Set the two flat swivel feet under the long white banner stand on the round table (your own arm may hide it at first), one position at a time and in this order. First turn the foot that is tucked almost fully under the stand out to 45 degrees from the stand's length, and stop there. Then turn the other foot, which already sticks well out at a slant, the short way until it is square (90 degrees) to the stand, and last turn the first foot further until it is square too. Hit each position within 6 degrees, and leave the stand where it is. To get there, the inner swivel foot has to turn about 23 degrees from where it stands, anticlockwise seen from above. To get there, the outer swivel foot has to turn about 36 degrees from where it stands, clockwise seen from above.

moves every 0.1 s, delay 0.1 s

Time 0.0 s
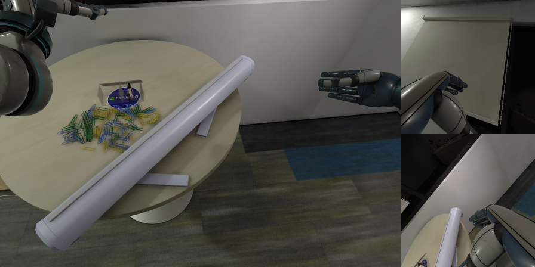C552 R566581351411528535545546577093t515490622i521603619m504605623r487605619l472601598e616596238 L443534354539523589565561455093t515510622i521397619m504395623r487394619l472398598e378546241

hold
Rm500499500
Ri498500500m500485501r500493502l500498501
Ri496500500m500461494r500464501l501481507
Ri495500500m501443477r501442485l504457503
Rm502450466r503440464l509440482
Rm502471471r504463462l509452467
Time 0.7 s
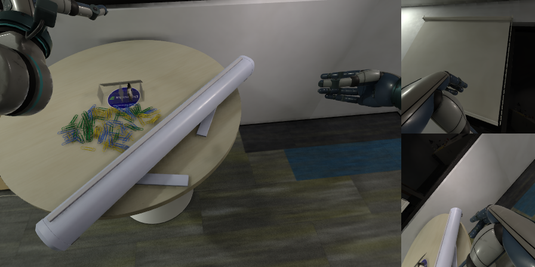C552 R566581351411528535545546577074t515490622i517603619m505555611r487557615l474570605e616596238 L443534354539523589565561455093t515510622i521397619m504395623r487394619l472398598e378546241

Rr503485473
Rm501497494r501496488l502495487
Rr500499495l502499498
R491505497501496497500r500499497l501499497 L503508499496499500500
R478512491503490493500 L508519497490498500500e502498505
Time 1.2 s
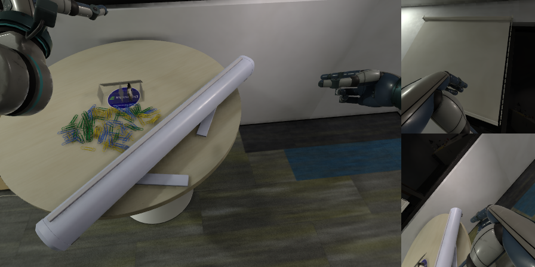C552 R566581351411529535545545577065t515490622i516603619m507537587r491532580l481533574e616596238 L443535354539524589566561455093t515510622i521397619m504395623r487394619l472398598e378546241

R467518487504486490500l501500498 L513529495487497500500e503496508
R461521486505485489500 L515535495486497499500
R457523485505485489500 L517539494485497499500
R457523484505485489500 L517540494485497500500
R458523485504485490500 L517540495485498500500
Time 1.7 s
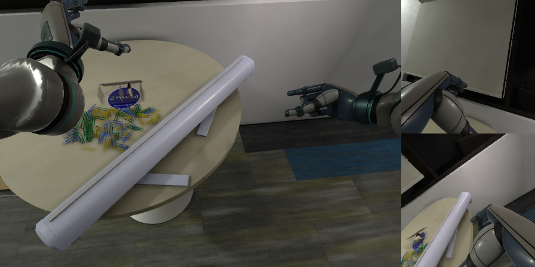C552 R546592343411544515530531590065t515490622i516603619m507537587r491531578l481532571e616596238 L450553350535545582569547445093t515510622i521397619m504395623r487394619l472398598e381542245

R457523487504485490500 L517541496485498499500
R458523488505485489500 L516540497486497499500
R458524489505485489500 L515540497486497500500
R458525490504485490500 L516541497485497500500e516494523
R459526491504485490500 L516541498485497500500e519493524
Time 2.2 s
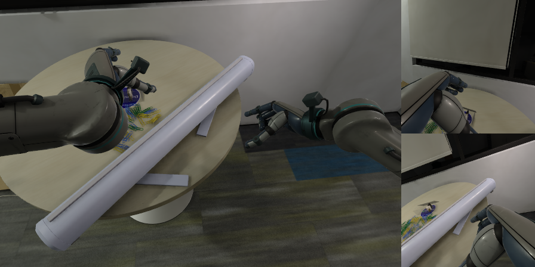C552 R523606335421561495508519598065t515490622i516603619m507537587r491531578l481532571e618586248 L459576348531565569572531438093t515510622i521397619m504395623r487394619l472398598e389535255

R459527494505485489500 L515541500485498500500e520493524
R461527497505486489500 L513540502485498499500e519498524
R464528500504486489500 L512538503485497499500e517503524
R468528503504485489500 L510534504486497500500
R476525507505485490500 L509528505486498500500
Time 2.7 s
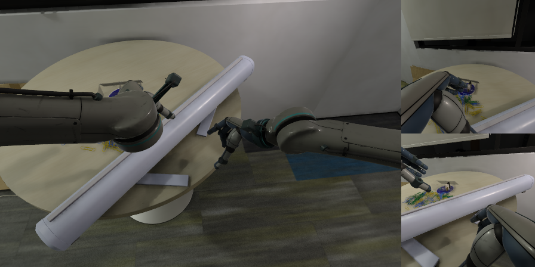C552 R502622332440577480483512598065t515490622i516603619m507537587r491531578l481532571e611563273 L466599348529582550576512437093t515510622i521397619m504395623r487394619l472398598e399533268

R484522511505486490500 L507523506486498499500
R490514510504490493500 L504515504489498499500
R496505505502496497500 L502506502
R500500501
hold
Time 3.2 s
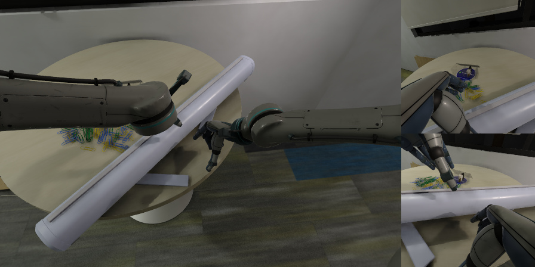C552 R496630336454585475466509594065t515490622i516603619m507537587r491531578l481532571e599555287 L469608349528589535578500438093t515510622i521397619m504395623r487394619l472398598e405536275

Lt500499500i500501500m500501500r500501500l500501500
R499504503 L500507500t500496501i500502501r500504500l500502501
R496509506 L502517501t500485502i500507502m500504501l500502501
R494512509 L504524502t500495501i500502501m500502500
R493512510 L504525502t500486501i500506501m500505500
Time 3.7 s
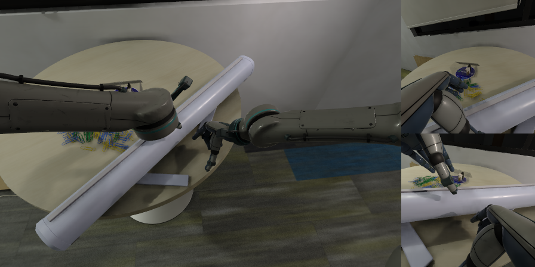C552 R495633337454585475466509594065t515490622i516603619m507537587r491531578l481532571e597555289 L469613349528589536578500438087t515501623i521401620m504397623r488398619l472400599e405537277

R494512508 L503523502t500501500i499500500m500501500
R495511507 L503520503t500492500i500504501m500503500
R497511506 L503518503t500510498i500497499m500499500l500501501
R498510505 L503516503t500509498
R499507503 L502511502l500500501
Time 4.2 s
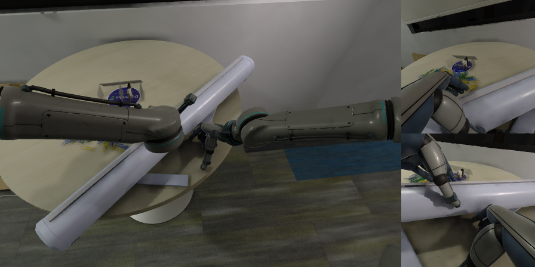C552 R492638342454585476466508594065t515490622i517603619m507537587r491531578l481532571e593557295 L471624351528589536578500438083t515500623i521402621m504400623r488398619l472401600e409542283

hold
Ri498501499 Li500499500
Ri497501499
hold
Ri496501499
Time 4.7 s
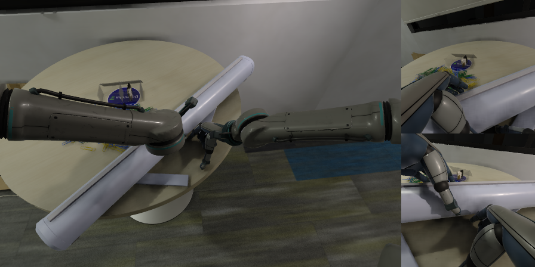C552 R492639343453585477467507594065t515490622i517603619m507537587r491531578l481532571e593558295 L471626351528589536578500438091t515506622i521400620m504399623r488398619l472401600e410543285

hold
Ri496501499 L500501502
Ri496501499
Ri496501499
hold
Ri495501499
R501505501 Lt500493500i500504501m500506500r500507500l500505503
R501502505 Lt500488500i500509502m500511500r500512500l500509504
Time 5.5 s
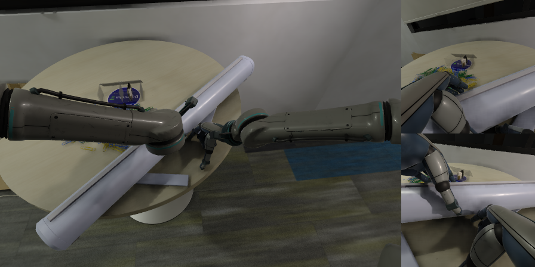C552 R492639342453585477466506594065t515490622i516603618m507537587r491531578l481532571e593558296 L472626351528589536578500438091t515506622i521400620m504399623r488399619l472401600e410543285

R501499509i496500499 Lt500488500m500511500r500512500l500509504
R503498511i497498500 Lt500490500i500507502m500510500r500509500l500499500
R506499511i498498500 Lt500502500i500508501m500504500r500499500
R507500511i499499500 Lt500493500i500511501m500501499r500501500l500501500
R508500509i501499500 Lt501478499i500516501m500505500r500503500l500501500
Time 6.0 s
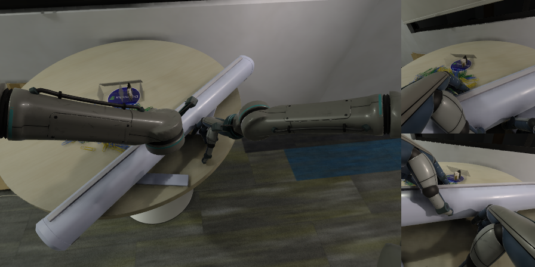C552 R494638347454585476466508594063t515490622i513599619m507537587r491531578l481532571e591556296 L471626351528589536578500438072t515498622i521411623m504410623r487409619l472405602e410543285

R510501505i501500500 Lt502465495i499521500m500509499r500505500
R513501501i500499500 Lt502464494i499522499m500510499r500505500l500497499
R517500497i500498501 Lt502463494i499523499m500511499r500505500l500495498
R519500495i500497501 Lm500510499r500506500l500497499
R520500495i500497501 Lt502465494i499522499l500501500
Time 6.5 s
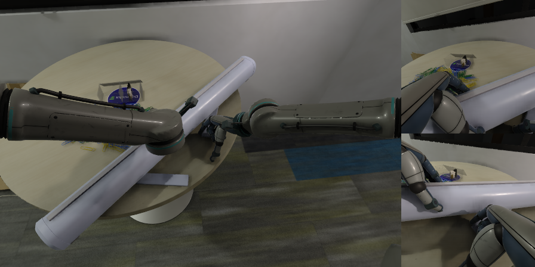C552 R500638347454585476466508594062t515490622i515597620m507537587r491531578l481532571e594557293 L472626351529589536578500437069t515496622i521413623m504411623r487410619l472403601e410543284

R520500496i499496501 Lt503466494i499520499m500508499r500505500l500501501
R519501498 Lt503468495i499519499
R515501499 Lt503470496i500518500m500507500l500498499
Ri499498500 Lt502471497i500517500l500501500
R502501500 Lt502473497i499516500m500506500r500504500
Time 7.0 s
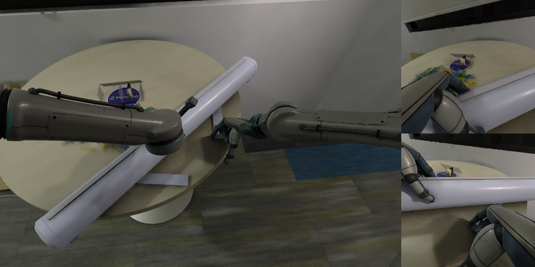C552 R510638346454585476466509594061t515490622i516595621m507537587r491531578l481532571e602560286 L472626351529589535578500437069t515496622i521413623m504411623r487411619l472403601e409543284

Lt502474497i499515500l500499500
Ll500496498
R499499498500499500500
R495495488500493500500 Lt503473497l500499500
R490491477500488500500
R485494473500485500500i500506499
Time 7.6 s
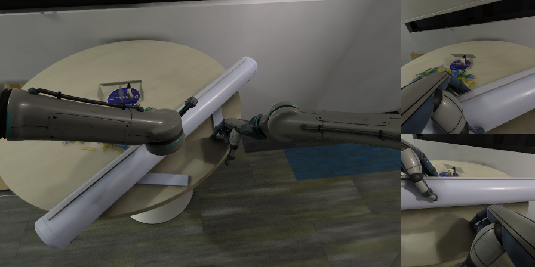C552 R509637343455585473462509592060t515490622i515594621m507537587r491531578l481532571e603561284 L472626351529589535578500437069t514497622i521413623m504411623r487411619l472401600e409543284

R481498473500484500500i500509498
R479500473499485500500i500509498 Lt503472497i499516500l500501501
R479500474499485500500
R480502474500485500500e493506510
R482503477500485500500
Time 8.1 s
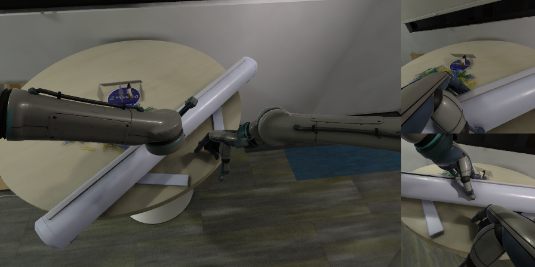C552 R499635328465585461437509577065t515490622i515603619m507537587r491531578l481532571e602562287 L472626351529589535578500437069t515497622i521413623m504411623r487411619l472402601e409543284

R488508482499484500500
R494511489500486500500
R498507495500492501500
hold
R500502500i501499501
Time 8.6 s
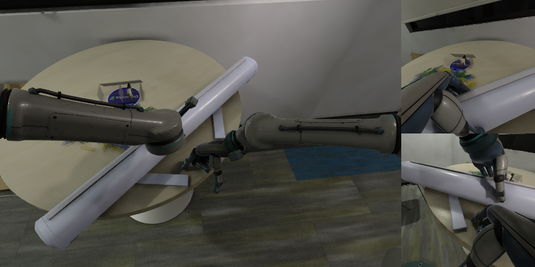C552 R494638319475585455420508560066t515490622i515604618m507537587r491531578l481532571e599566291 L472626351529589535578500437070t515497622i521413623m504411623r487411619l472403601e409543284

hold
R500501499i501498501
R499500493i500498501
R498499487
R499499484500501499500 Lt504471497l500501501
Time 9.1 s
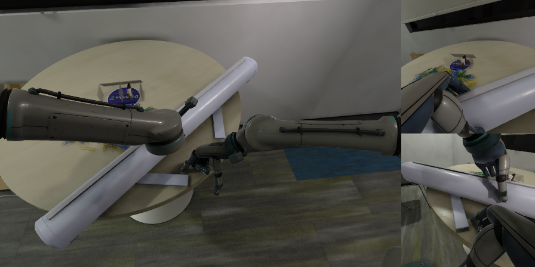C552 R494638317475585454420508559065t515490622i516604619m507537587r491531578l481532571e599566291 L472626351529589535578500437070t515497622i521413623m504411623r487411619l472403601e409543284

R500499483
R499499478499502500500i501498501
R497500474499502500500e504496494
R495500471500502500500e503495495
R493500471500502500500e500492498 L498501502
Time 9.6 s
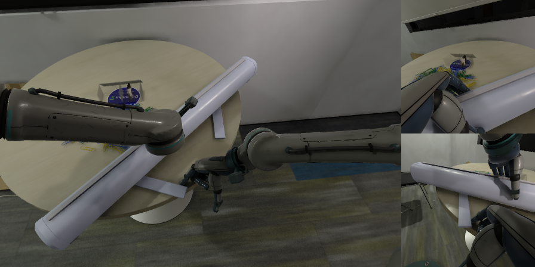C552 R493638306474585455422509562065t515490622i515604618m507537587r491531578l481532571e601563288 L472626351529589535578500437070t515497622i521413623m504411623r487411619l472404601e409543284

R491500472500502500500i502497501e496490502
R490501475500502500500
R490501478499502500500
R491501484
hold
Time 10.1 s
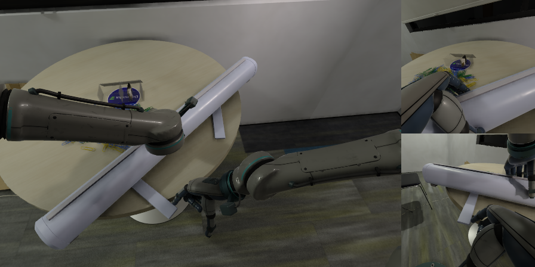C552 R489638292472585456425509566065t515490622i515603618m507537587r491531578l481532571e599559289 L472626351529589535578500437070t515497622i521413623m504411623r487411619l472404601e409543284

R498501498
hold
hold
R504493512505501494500
R509486524510503488500
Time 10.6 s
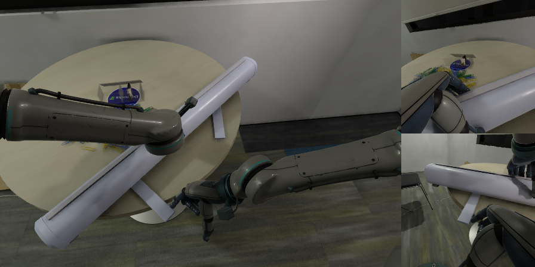C552 R488638292473586457426510566065t515490622i516603619m507537587r491531578l481532571e598559290 L472626351529589535578500437070t515497622i521413623m504411623r487411619l472404601e409543284

R513488532512503486500i500501500
R516494537512503486500
R518497542512503485500i499502499
R517499544512503485500
R515500545512503486500
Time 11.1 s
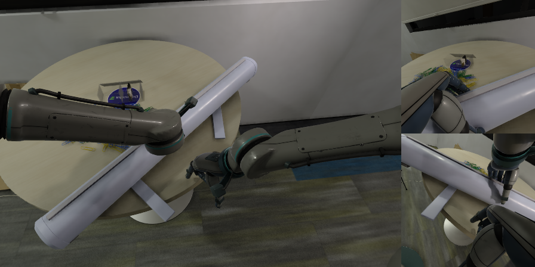C552 R497634312495598479433512573065t515490622i516603619m507537587r491531578l481532571e595548289 L472626351529589535578500437070t515497622i521413623m504411623r487411619l472404601e409543284

R513501546512503486500e481488510
R510502543512502486500e477489512
R508502540512502485500e474489513
R508503538512503485500
R507506534513503486500
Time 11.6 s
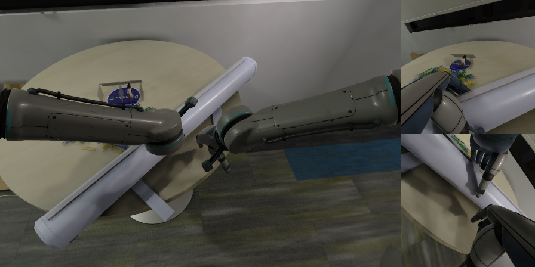C552 R504634336521598500440513579065t515490622i516604618m507537587r491531578l481532571e584541294 L472626351529589535578500437070t515497622i521413623m504411623r487411619l472404601e409543284

R508510523513503486500
R508512514511503487500
R504508506507502492500
hold
hold
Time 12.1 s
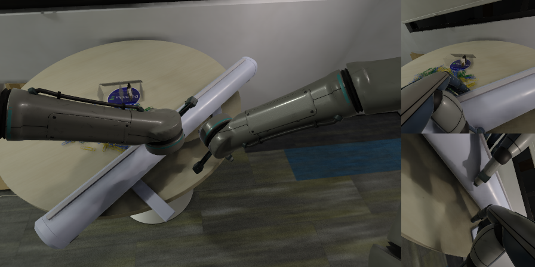C552 R508638346540590516446509584065t515490622i515604618m507537587r491531578l481532571e570538300 L472626351529589535578500437070t515497622i521413623m504411623r487411619l472404601e409543284

R500502500
R501502500 Lt505471496r500505501l500501501
R506500501i501498501
R512499503
R516499503499499500500 Lr500503500l500501501
R518499502500498500500
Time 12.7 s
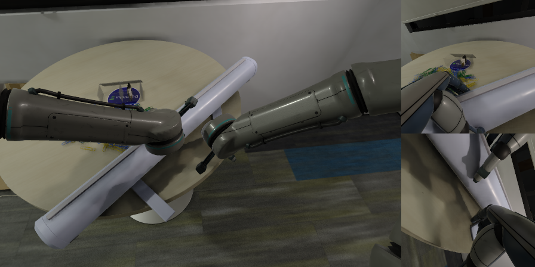C552 R511638346540590516446509584065t515490622i516603618m507537587r491531578l481532571e572538299 L472626351529589535578500437069t515497622i521413623m504411623r487411620l472405602e409543284

R522500502500497500500i499498500e525505490
R525500502500496500500i499497501e529508487 Li499517500l500501501
R528500505500496500500i499495501e529508484
R530500507500496500500i498494502e529508482
R530501510500496499500i498493502e526509483
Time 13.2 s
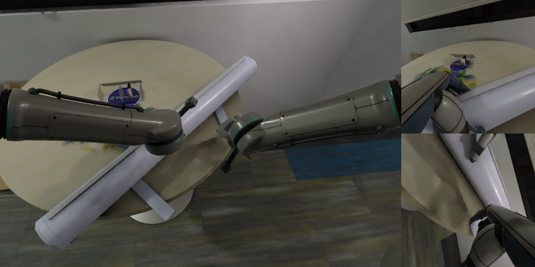C552 R523637348539590519441509580065t515490622i517604618m507537587r491531578l481532571e586541292 L472626351529589535578500437069t516496622i521413623m504411623r488410619l472406602e409543284

R529501512500496499500i498492502
R526501514500496500500
R525501515500496500500i499494501
R520500514500497500500
R514500511500498500500i499497500 Lt503473497l500501501
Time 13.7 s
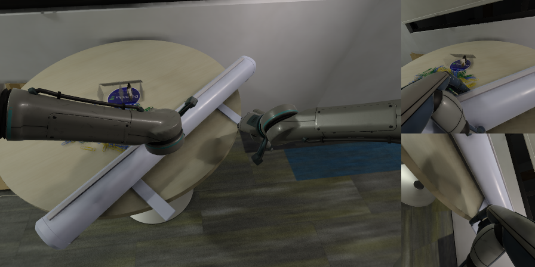C552 R538638354537590522434509575062t515490622i516597620m507537587r491531578l481532571e598545284 L472626351529589535578500437069t516496622i521412623m504411623r488410619l472406602e409543284

R508500507
Ri498498500
Ri498498501
Ri499497501 Lt502474497i499516500
hold
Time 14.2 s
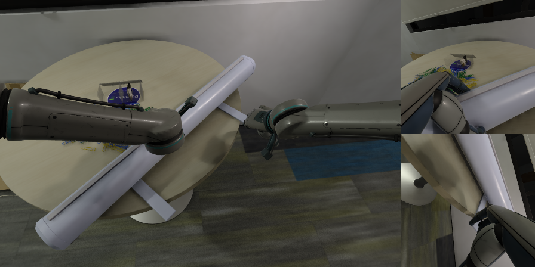C552 R542638357537590523432509573061t515490622i515595621m507537587r491531578l481532571e599546282 L472626351528589536578500437069t516496622i521412623m504411623r488410619l472407603e410543284

R500500499 Lt501480498i499512500m500505499r500503500
R498497494i499500500 Lt500493500i500504500m500502500r500501500
R496493487i500505499 L500499500t500501500i500499500m500499500r500499500l500499500
R495489482i500509498 L498491498t500503500i500498500m500497500r500497500l500497499
R496485480i501509498 L497481495500499500500t500505500i500497500m500495500r500495500l500497498
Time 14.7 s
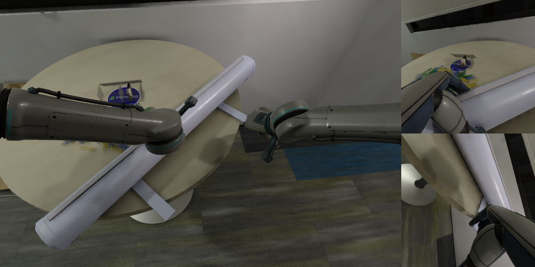C552 R541635353537590523433509573061t515490622i515595621m507537587r491531578l481532571e600546280 L471625351528589535578500438073t516498622i521411622m504410623r488409619l472406603e409543284

R498480480 L495472493t500515499i500484496m500486500r500486500l500493496
R500477479e511498479 L493467490t500512499i500486496l499494497e487488483
R500475479e514504477 L490465488t500507499
R500473478i500501500e519516475 L489465486t499500500i500498499
R501472479e521528477 L488466485
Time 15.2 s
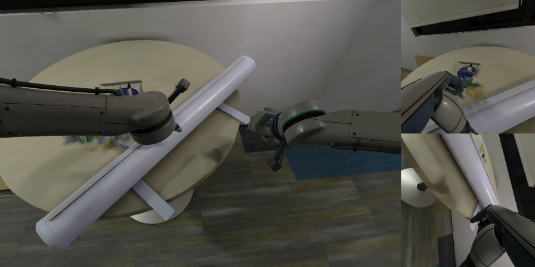C552 R541624342537590523433509573065t515490622i516603619m507537587r491531578l481532571e606545269 L467609346528589536579500438093t516511622i521396619m504396623r487395619l472399599e404537276

R502473481e518534482 L489468485
R502475483e514532486 L489469486
R502479486e510530491 L489473488
R501487492 L493484493
L498494498
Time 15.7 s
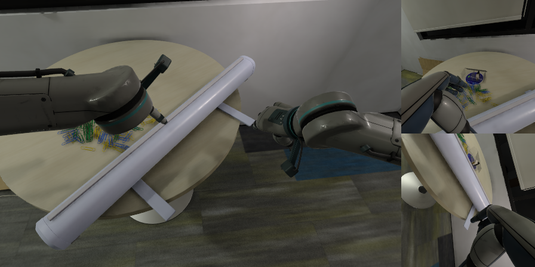C552 R541611332536590523432509573065t515490622i516603619m507537587r491531578l481532571e615563260 L461593339528589536579500438093t515510622i521396619m504395623r487395619l471399599e395532263

R501500501500500499500
hold
hold
hold
hold
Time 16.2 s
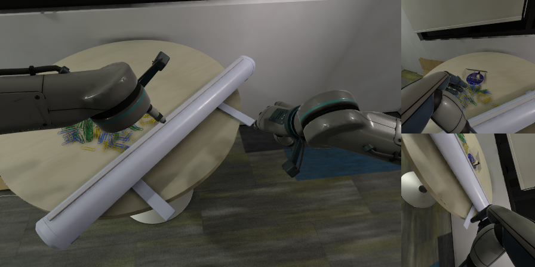C552 R541610332537590523432509573065t515490622i516603619m507537587r491531578l481532571e616564260 L461592339528589536579500438093t515510622i521396619m504395623r487395619l471399599e395532261

hold
hold
hold
hold
hold
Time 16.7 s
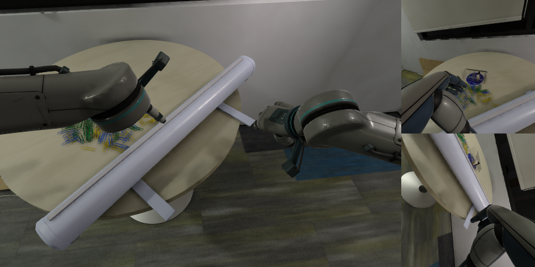C552 R541610332537590523432510573065t515490622i516603619m507537587r491531578l481532571e616564260 L461592339528589536579500438093t515510622i521396619m504395623r487395619l471399599e395532261

hold
hold
hold
hold
hold
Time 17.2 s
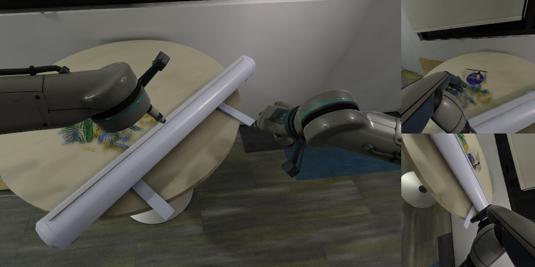C552 R541610332537590523432510573065t515490622i516603619m507537587r491531578l481532571e616564260 L461592339528589536579500438093t515510622i521396619m504395623r487395619l471399599e395532261

done
